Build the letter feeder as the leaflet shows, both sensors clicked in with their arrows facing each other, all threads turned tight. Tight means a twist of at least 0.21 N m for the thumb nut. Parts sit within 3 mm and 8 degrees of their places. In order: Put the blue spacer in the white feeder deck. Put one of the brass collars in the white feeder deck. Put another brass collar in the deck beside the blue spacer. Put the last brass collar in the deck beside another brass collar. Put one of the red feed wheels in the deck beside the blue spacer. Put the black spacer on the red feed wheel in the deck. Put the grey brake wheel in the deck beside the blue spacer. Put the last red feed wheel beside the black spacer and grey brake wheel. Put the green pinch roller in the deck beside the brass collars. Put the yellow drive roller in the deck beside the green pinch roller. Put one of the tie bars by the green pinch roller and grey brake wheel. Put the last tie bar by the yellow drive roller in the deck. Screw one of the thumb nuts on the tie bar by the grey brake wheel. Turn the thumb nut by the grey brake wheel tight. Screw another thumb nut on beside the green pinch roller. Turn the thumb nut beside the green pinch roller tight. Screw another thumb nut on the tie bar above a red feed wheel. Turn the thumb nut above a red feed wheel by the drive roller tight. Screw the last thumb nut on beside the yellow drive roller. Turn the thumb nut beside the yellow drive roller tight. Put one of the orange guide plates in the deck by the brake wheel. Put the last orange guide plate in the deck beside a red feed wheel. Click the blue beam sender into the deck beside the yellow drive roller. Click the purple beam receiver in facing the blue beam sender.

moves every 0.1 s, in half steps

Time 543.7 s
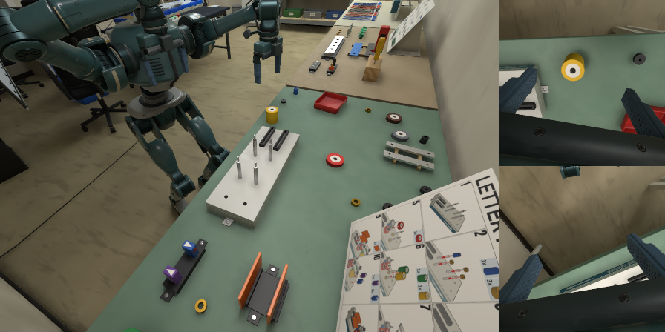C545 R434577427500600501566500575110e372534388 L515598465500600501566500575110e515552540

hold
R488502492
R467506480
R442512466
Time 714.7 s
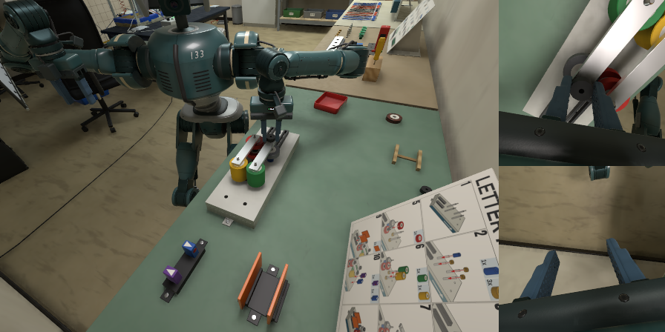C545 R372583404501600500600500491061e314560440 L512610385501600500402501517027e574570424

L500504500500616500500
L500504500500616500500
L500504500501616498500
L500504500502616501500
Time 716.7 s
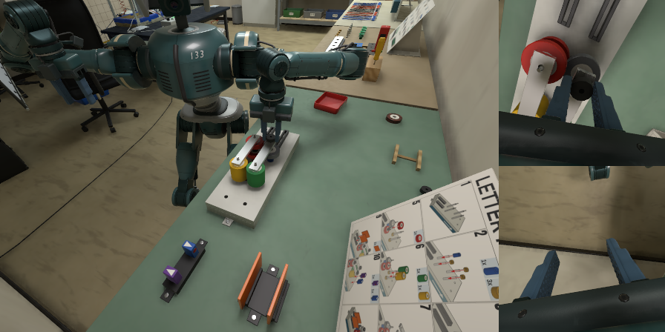C545 R372583404501600500600500491061e314560440 L513611385501600501594500466026e574572424

L501504498501556498500
L501504498500542500500
L501504498500540500500
L501504498501538498500
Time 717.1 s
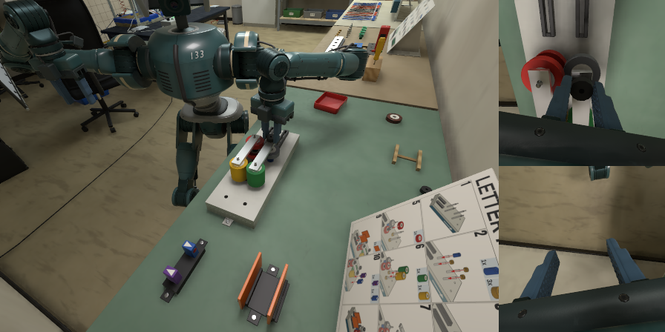C545 R372583404501600500600500491061e314560440 L513611385501600501577500436026e574572424

L501504498500536500500
L501504498500524500500
hold
hold
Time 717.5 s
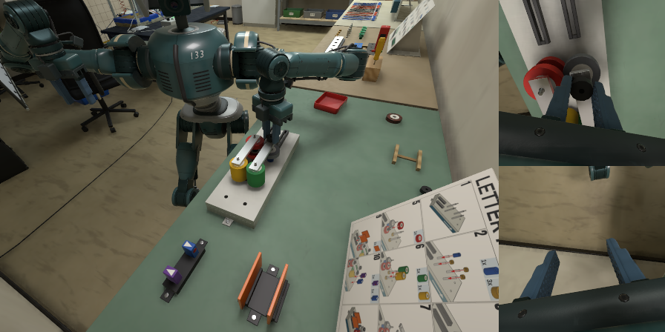C545 R372583404501600500600500491061e314560440 L513611385501600501564500423026e574572424

L500502500500500500510
L500502500500492500508
L498500499500452500500
L498500499500406500500e498494499
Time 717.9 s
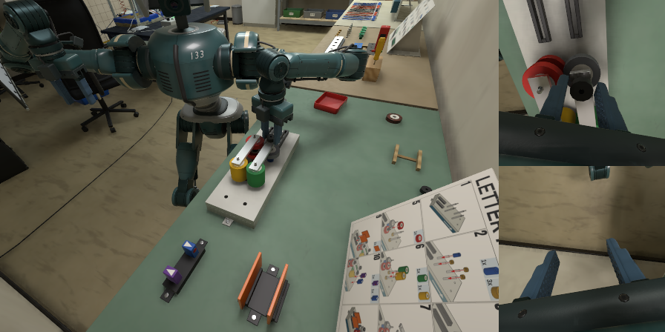C545 R372583404501600501600500491061e314560440 L513611385501600501574500433034e574572424

L498500499500382500500
L500500500498378499500
L500500500498378499500
L501500498500378500500
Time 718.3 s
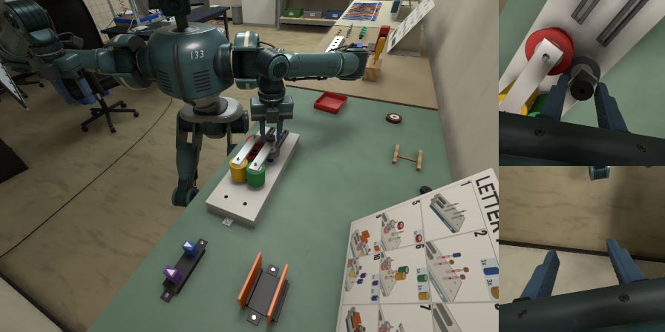C545 R372583404500600501600500491061e314560440 L512611385501600501599499513034e574572424

L501500498500378500500e499494502
L500500500498378499500
L500500500498378499500
L500500500500378500500
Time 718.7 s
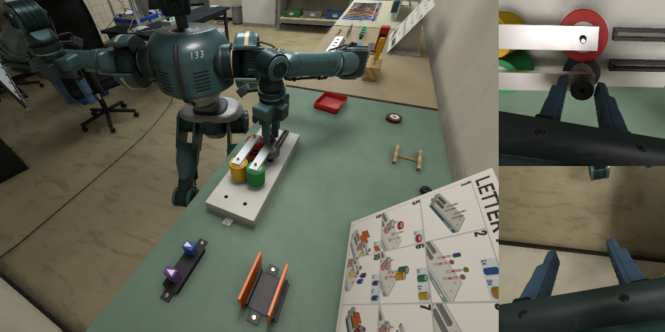C545 R372583404501600501600500491061e314560440 L512611385501600501552499585034e574571424

L500500500500380500500
L500500500498378499500
L500500500498378499500
L500500500500378500500e499494502
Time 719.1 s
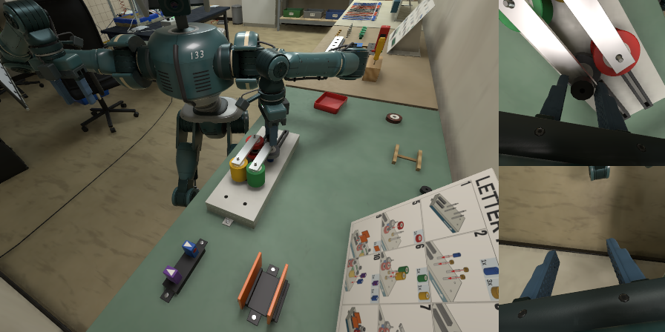C545 R372583404501600501600500491061e314560440 L513611385501600501468499595034e574571424

L500500500500376500500
L500500500498378499500
L500500500498378499500
L500500500500378500500
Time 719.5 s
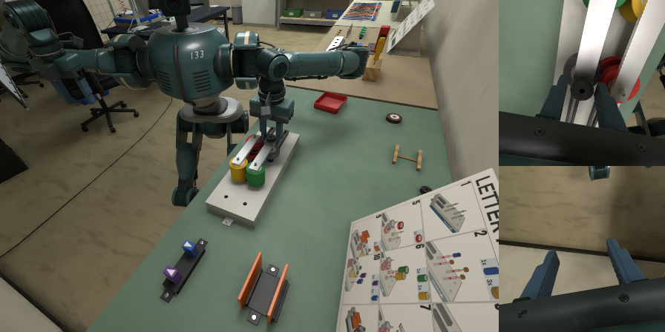C545 R372583404501600501600500491061e314560440 L513611385501600501406500535034e574571424

L500500500500378500500
L500500500500380500500e499494502
L500500500498378499500
L500500500498378499500
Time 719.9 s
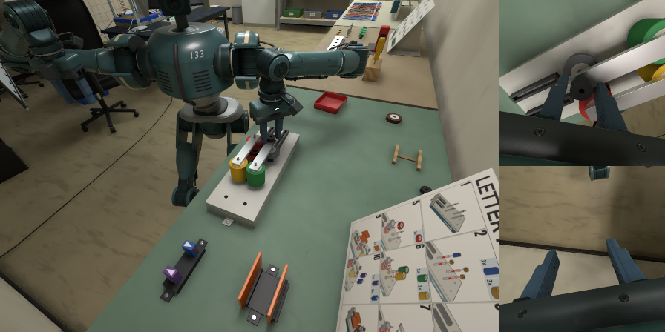C545 R372583404501600501600500491061e314560440 L513611385501600501414501449034e574570424

L500502500500378500500
L500500500500378500500
L500500500500378500500
L500500500500386500500
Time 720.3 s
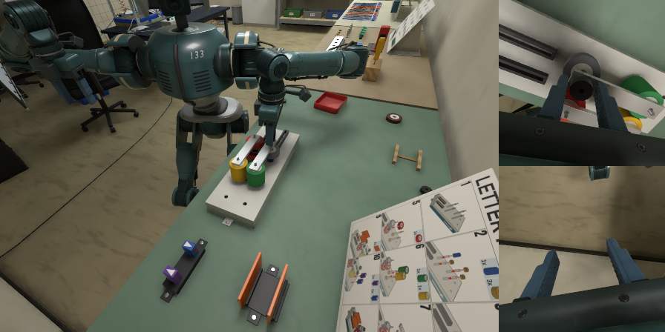C545 R372583404501600501600500491061e314560440 L513611385501600501484501401034e574571424

L500500500500426500500
L500500500500470500500
hold
hold
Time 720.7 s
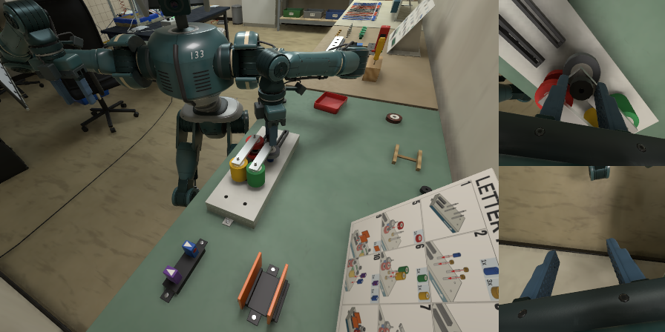C545 R372583404501600501600500491061e314560440 L513611385500600501518501402034e574571424

L500500500500502500486
hold
hold
hold
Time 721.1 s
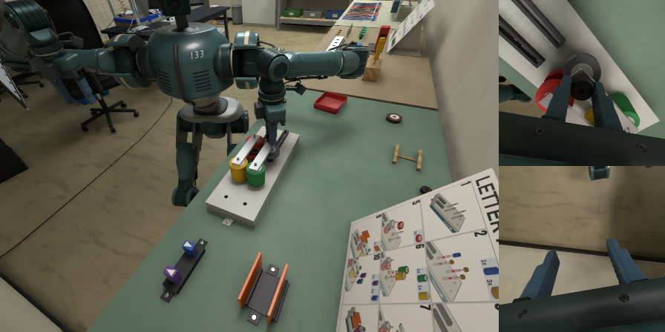C545 R372583404501600501600500491061e314560440 L512611385500600501517501401027e574571424

L500500500500508500500
L500500500500548500500e499494502
L500500500500594500500
L500500500500618500500
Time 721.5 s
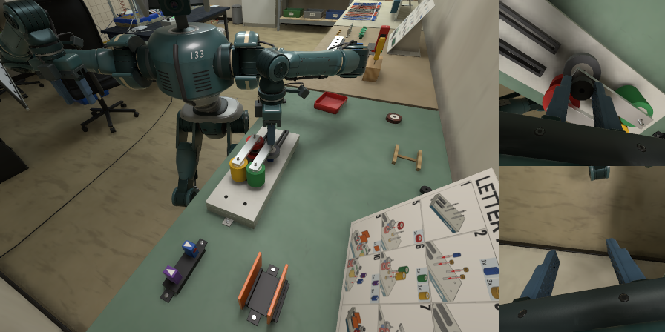C545 R372583404501600501600500491061e314560440 L513611385500600501484501401027e574570425

L500500500500622500500
L498500499500620500500
L498500499500624500500
L498500499500624500500e498496499
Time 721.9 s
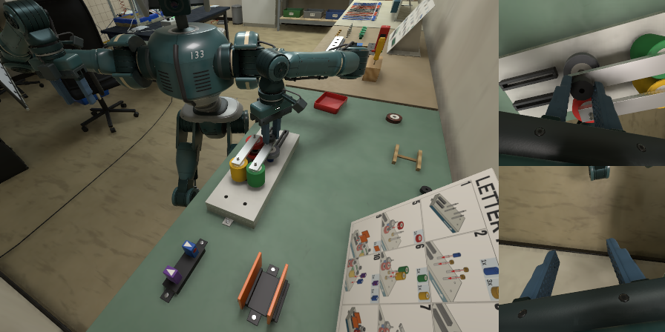C545 R372583404500600501600500491061e314560440 L512611385500600501413501451027e574571424

L500500500500622500500
L500500500500622500500
L500500500501624498500
L500500500501624498500
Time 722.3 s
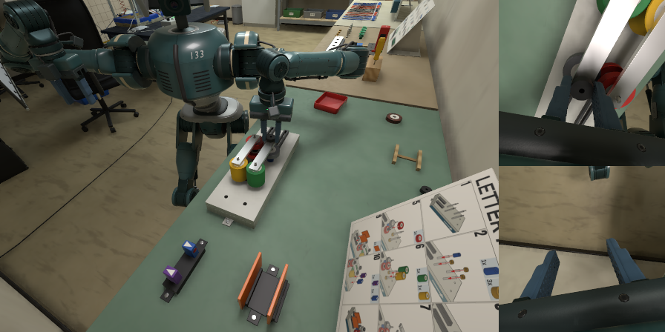C545 R372583404501600501600500491061e314560440 L512611385500600501407500536027e574571424

L500500500500622500500
L500500500500624500500
L500500500500622500500e499496502
L500500500500622500500
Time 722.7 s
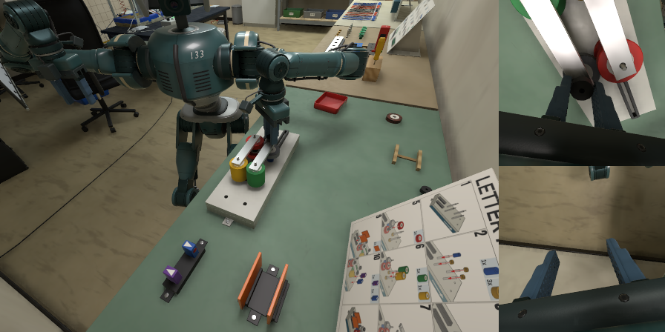C545 R372583404501600501600500491061e314560440 L512611385500600501469500595027e574571424

L500500500500622500500
L500500500501622498500
L500500500501624498500
L500500500500622500500
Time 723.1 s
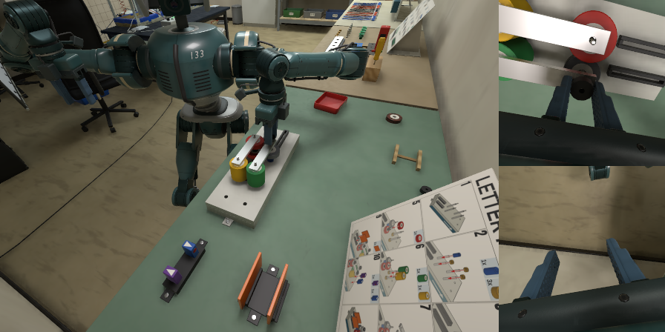C545 R372583404501600501600500491061e314560440 L512611385501600500545499589027e574571424

L500500500502622501500
L500500500503622499500e500496500
L500500500501622498500
L500500500500622500500
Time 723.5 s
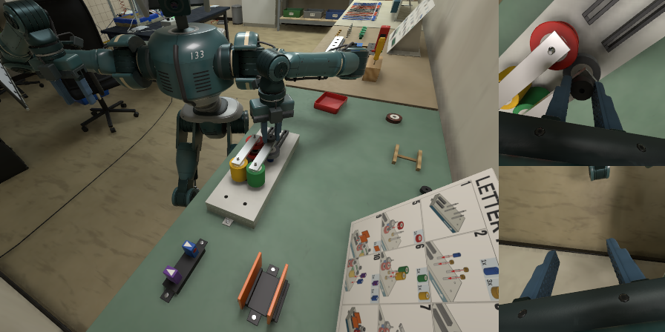C545 R372583404501600501600500491061e314560440 L512611385500600501599500511027e574571424

L500500500500622500500
L500500500501624498500
L500500500501614498500
L500500500500574500500
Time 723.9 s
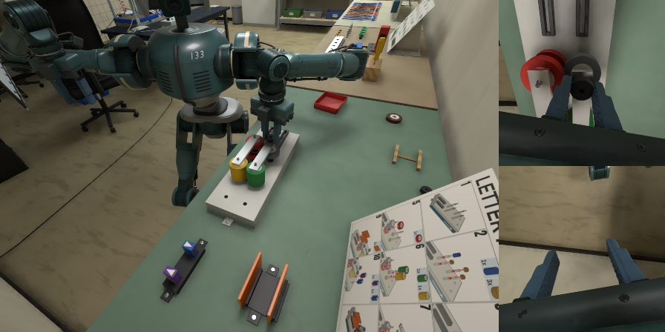C545 R372583404501600501600500491061e315560440 L512611385500600501573500431027e574572424

L500500500500528500500
hold
hold
L500500500500500500510
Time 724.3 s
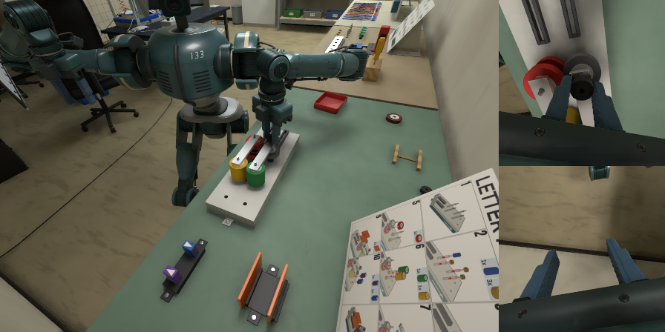C545 R372583404501600501600500491061e315560440 L512611385500600501563501423027e574572424

L500500500500500500508
hold
hold
L500500500500474500500
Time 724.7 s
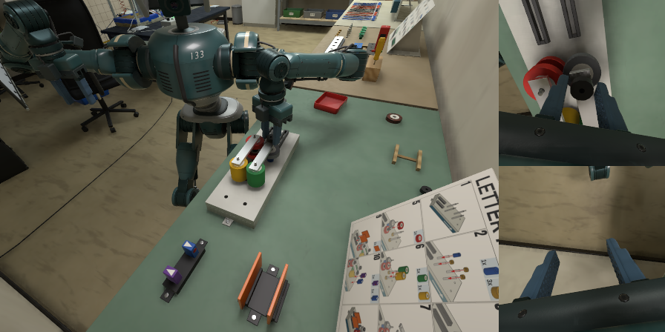C545 R372583404501600501600500491061e314560440 L512611385500600501565501424035e574572424

L500500500500426500500e499494502
L500500500500392500500
L501500498500380500500
L500500500500378500500
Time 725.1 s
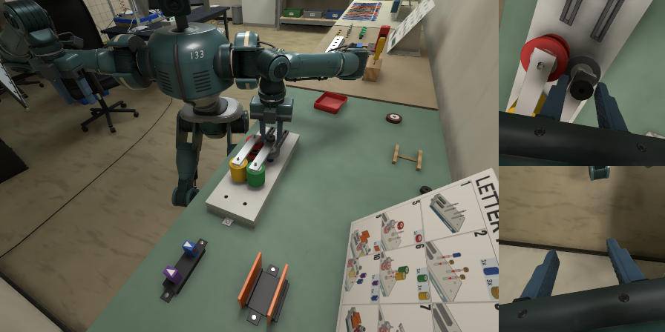C545 R372583404501600501600500491061e314560440 L513611385500600501599500490035e574572424

L500500500500378500500
L500500500500378500500
L500500500500378500500e497492501
L500498500498378499500
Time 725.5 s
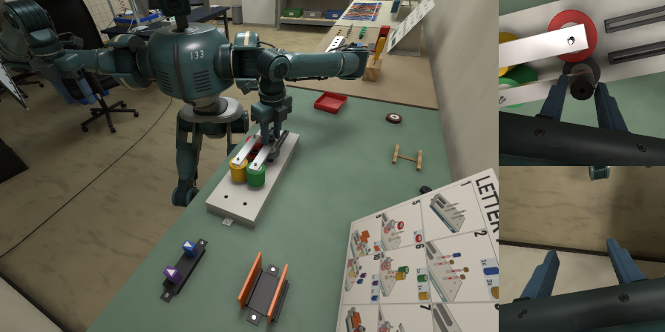C545 R372583404501600501600500491061e314560440 L513611385500600501571499570035e574571424

L500498500498378499500
L500500500500376500500
L500500500500376500500
L500500500500376500500
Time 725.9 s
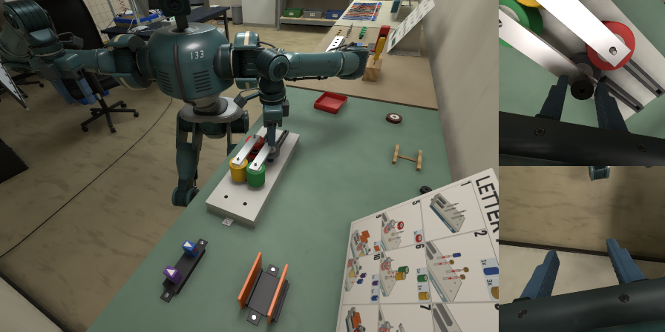C545 R372583404501600501600500491061e314560440 L513611385501600501490499599035e574571424

L500500500500380500500
L500500500500378500500
L500500500498378499500e499494502
L500500500498378499500
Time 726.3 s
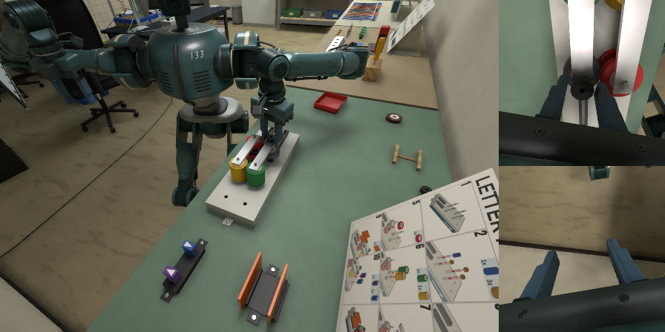C545 R372583404501600501600500491061e314560440 L513611385501600501417500555035e574571424

L500500500498378499500
L500500500500378500500
L500500500500378500500
L500500500500378500500
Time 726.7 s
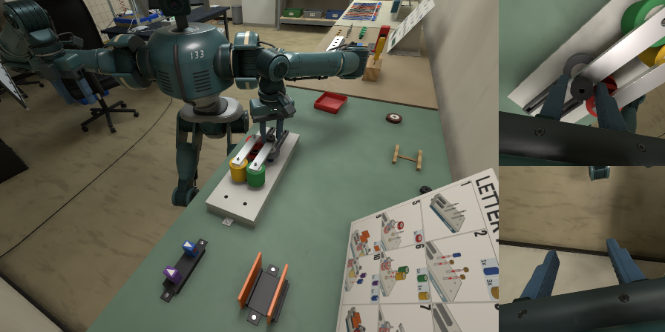C545 R372583404501600501600500491061e314560440 L513611385501600501404501471035e574571424

L500500500498376499500e499494502
L500500500498378499500
L500500500500378500500
L500500500500378500500
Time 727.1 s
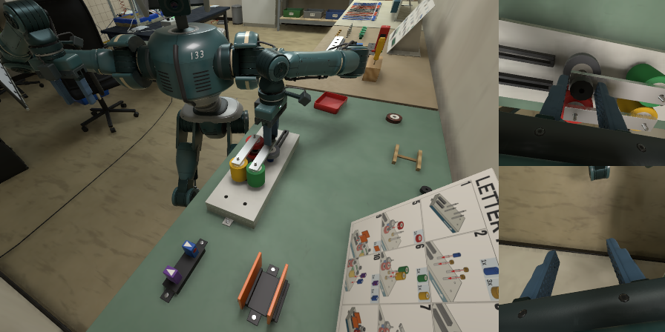C545 R372583404501600501600500491061e314560440 L513611385501600501462501407035e574570424

L500500500500376500500
L500500500500404500500
L500500500500452500500
hold
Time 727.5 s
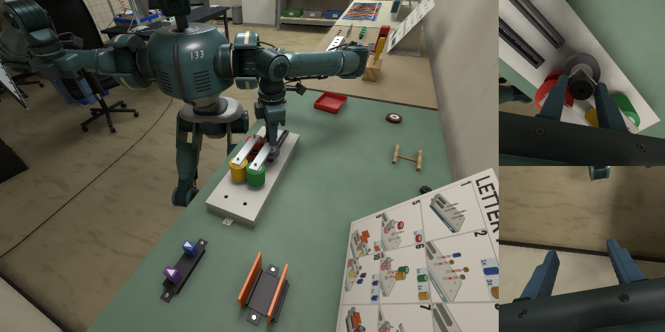C545 R372583404501600501600500491061e314560440 L513611385501600501516501401035e574570424

hold
L500500500500500500486
hold
hold
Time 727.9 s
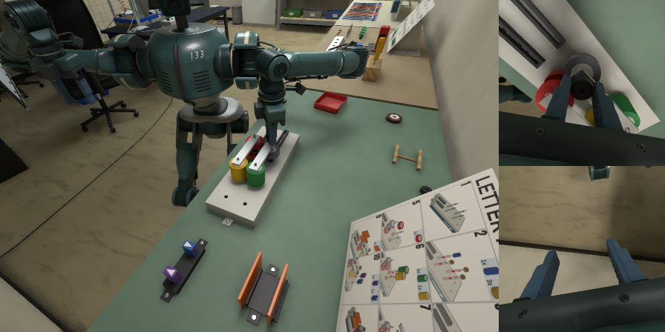C545 R372583404501600501600500491061e314560440 L513611385501600501517501401027e574570424

hold
L500500500500508500500
L500500500500550500500
L500500500500594500500e501498503
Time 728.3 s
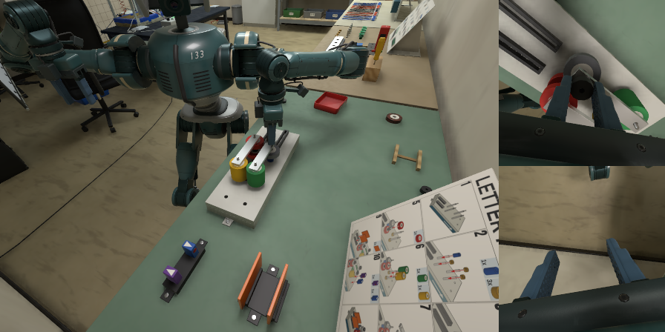C545 R372583404501600501600500491061e314560440 L513611385501600501502501400027e574571424

L498500499500616500500
L498500499500622500500
L498500499500624500500
L498500499500622500500
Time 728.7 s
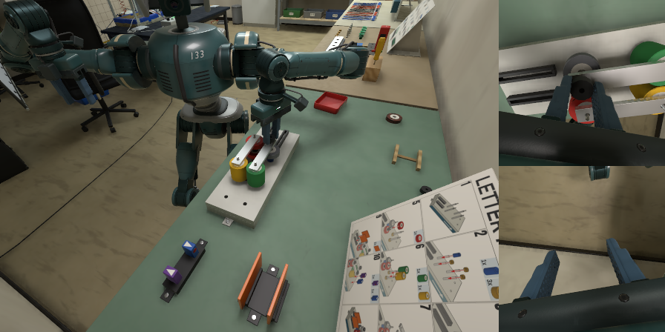C545 R372583404500600501600500491061e314560440 L513611385501600500419501442027e574571424

L500500500500622500500e501496504
L499502502500622500500
L499502502501622498500
L499502502501622498500
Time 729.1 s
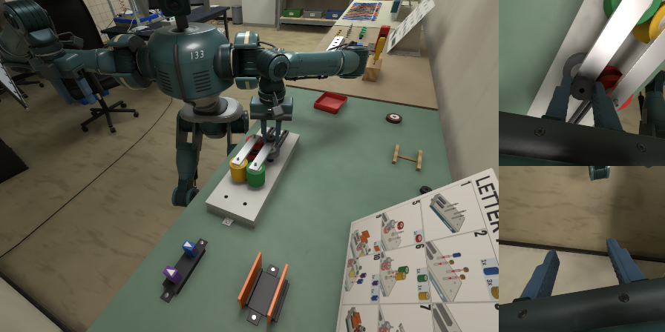C545 R372583404500600501600500491061e314560440 L512611385501600500403500526027e574571425

L499502502501624498500
L499502502500622500500
L499502502500622500500
L499502502501622498500
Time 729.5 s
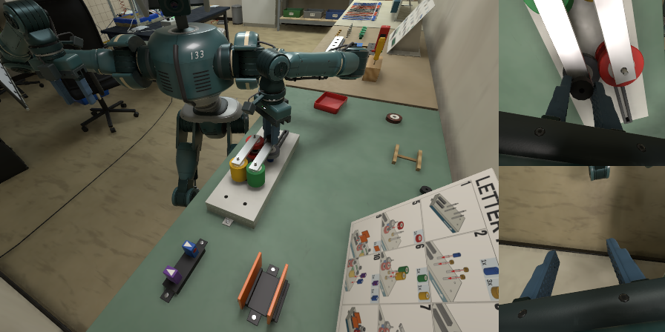C545 R372583404501600501600500491061e314560440 L512611385500600500459500591027e574571425

L501502503501624498500e499496502
L501502503500622500500
L501502503500622500500
L502502501501622498500
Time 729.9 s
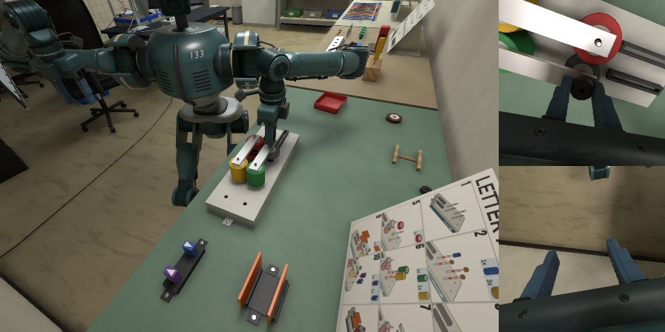C545 R372583404501600501600500491061e314560440 L512611385500600500545500589027e574571425

L502502501501622498500
L502502501501622498500
L502502501501622498500
L502502501501622498500e499496502
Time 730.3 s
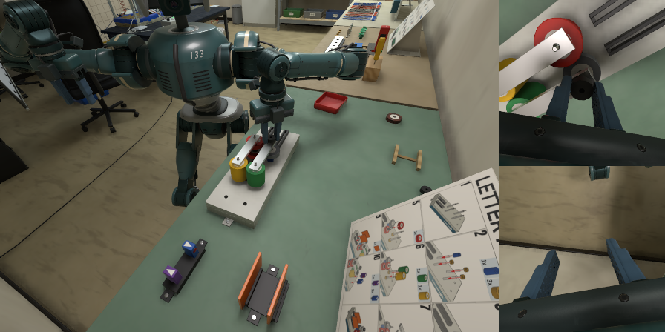C545 R372583404501600501600500491061e314560440 L512611385500600500597500522027e574572425

L502502501501624498500
L502502501501624498500
L500502500501622498500
L501502498501614498500
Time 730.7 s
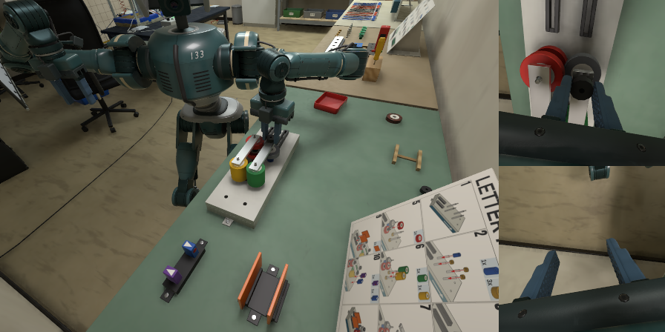C545 R372583404501600501600500491061e314560440 L512611385500600501579501439027e574572425

L501502498501572498500
L501502498501530498500
hold
hold
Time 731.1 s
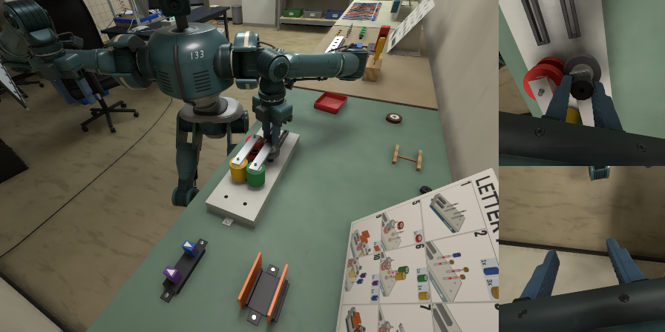C545 R372583404501600500600500491061e314560440 L513611385500600501563501422027e574572424

L500502500498498499510
L500502500498498499508
L500500500
hold
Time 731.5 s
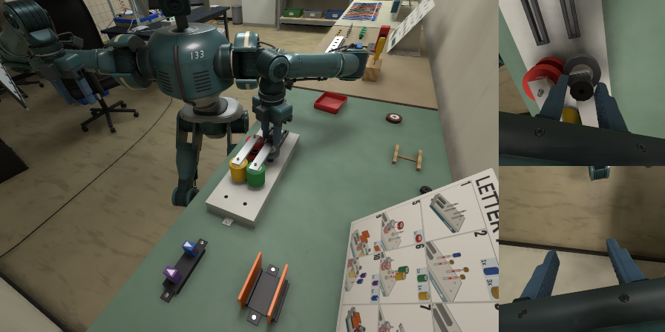C545 R372583404501600501600500491061e314560440 L513611385501600501563500423035e574572424

L501498498500492500500
L501500498500450500500
L500500500499406502500
L500500500499382502500e499494504
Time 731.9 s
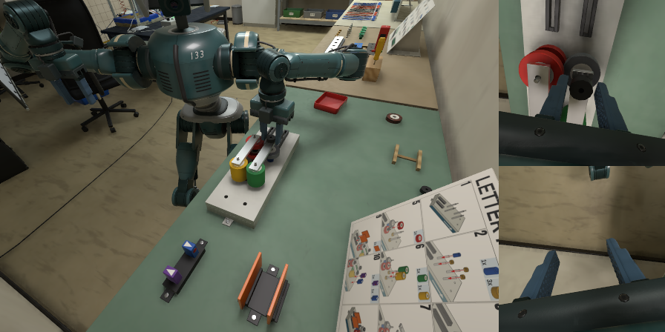C545 R372583404501600501600500491061e314560440 L513611385500600501591500459035e574572424

L500500500500380500500
L500500500500380500500
L500500500500378500500
L500500500498378499500
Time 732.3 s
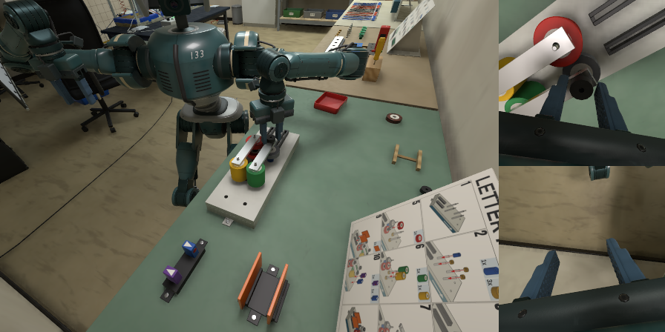C545 R372583404500600501600500491061e314560440 L513611385500600501594499534035e574572424

L500500500498378499500
L500500500499378502500
L500500500499378502500e501494504
L500500500499376502500
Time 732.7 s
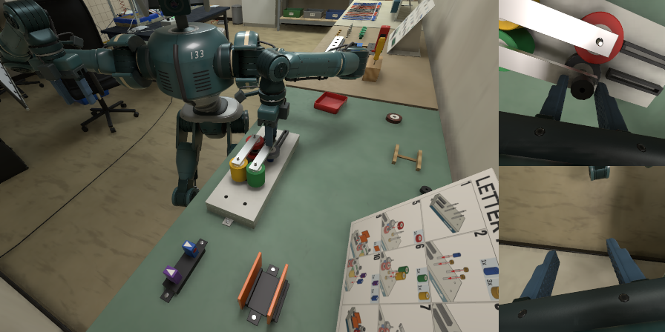C545 R372583404501600501600500491061e314560440 L513611385501600500533499594035e574571425

L500500500500378500500
L500500500500378500500
L500500500500378500500
L500500500499380502500
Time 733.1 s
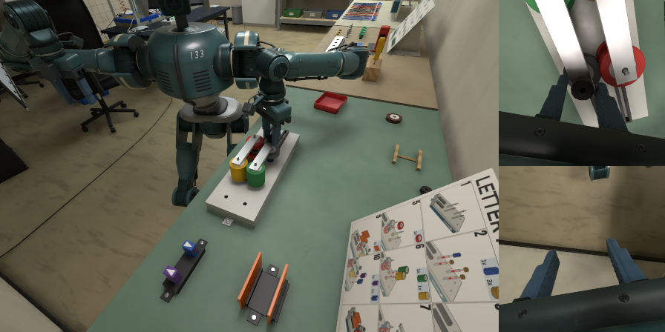C545 R372583404501600501600500491061e314560440 L513611385501600501439500579035e574571424

L500500500497378501500
L500500500498378499500
L500500500500376500500e499492502
L500500500499376502500
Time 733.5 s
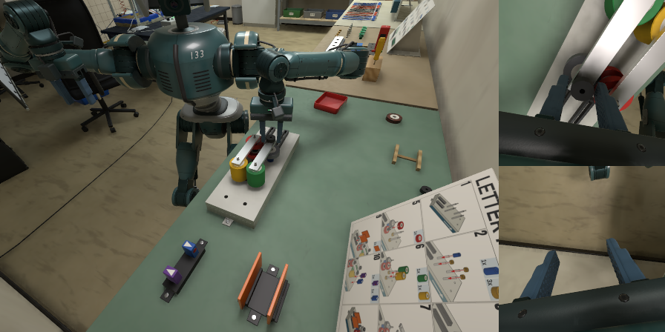C545 R372583404501600501600500491061e314560440 L513611385501600500401501515035e574571425

L500500500499376502500
L500500500500378500500
L500500500500378500500
L500500500500378500500
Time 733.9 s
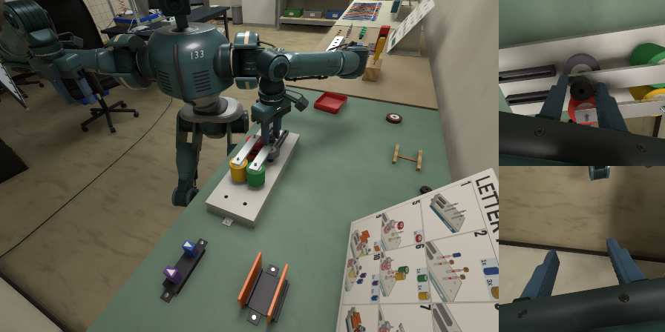C545 R372583404501600501600500491061e314560440 L513611385501600500434501425035e574571425

L500500500499378502500
L500500500499378502500
L500500500500388500500e501494503
L500500500500426500500
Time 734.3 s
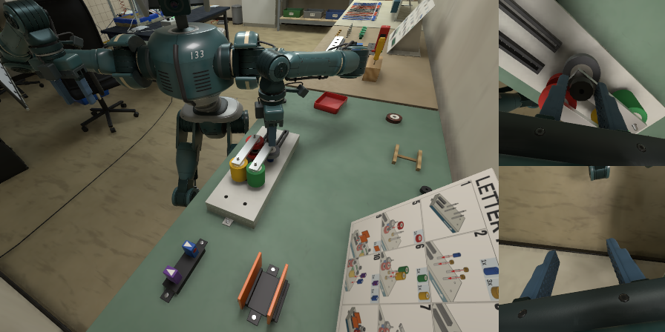C545 R372583404501600501600500491061e314560440 L513611385501600500511500401035e574570425

L500500500500472500500
hold
L500500500
L500500500500500500486
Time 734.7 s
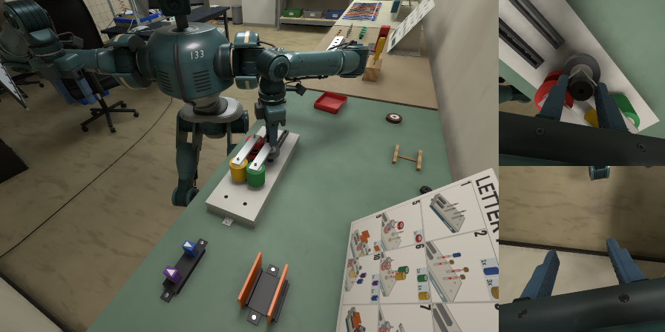C545 R372583404501600501600500491061e314560440 L513611385501600500516500401035e574570425

hold
hold
hold
L501500498500508500500
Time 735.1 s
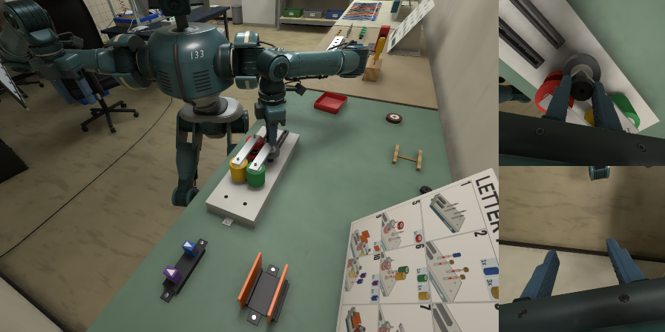C545 R372583404501600501600500491061e314560440 L513611385501600500516500401027e574570425

L501500498500550500500
L501500498500594500500
L499500497500618500500
L499500497500622500500
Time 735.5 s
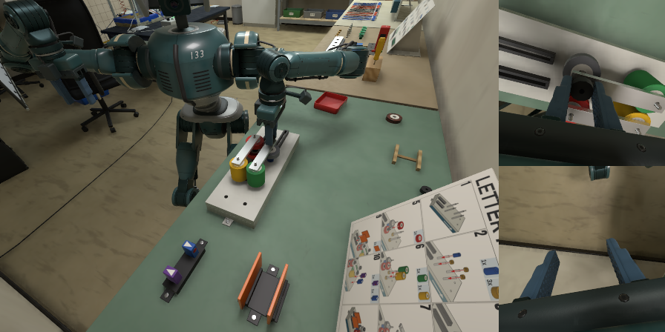C545 R372583404501600501600500491061e314560440 L513611385500600500452500412027e574571425

L498500499500622500500
L500500500500622500500
L500500500500622500500e497494501
L500500500501624498500
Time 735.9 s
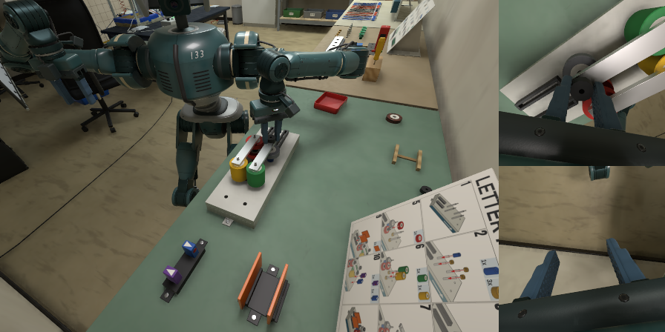C545 R372583404501600501600500491061e314560440 L513611385500600501404500471027e574571425

L500500500501624498500
L500500500501624498500
L500500500500622500500
L500500500500622500500
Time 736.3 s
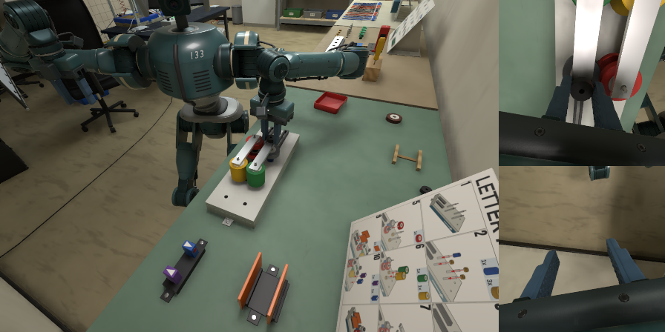C545 R372583404501600501600500491061e314560440 L512611385500600501424499565027e574571424

L500500500501622498500
L500500500501624498500
L500500500500622500500e499496502
L502500501502622501500
